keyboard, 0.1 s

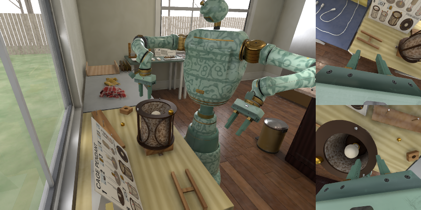R -62 397 902, 0 100 0, -84 0 54, 45. L 317 414 610, -55 78 -30, -48 0 88, 47. Base. Camera 698, 1 45 89, 100 -2 0

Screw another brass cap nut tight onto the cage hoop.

R> a7 f2 w5 q4
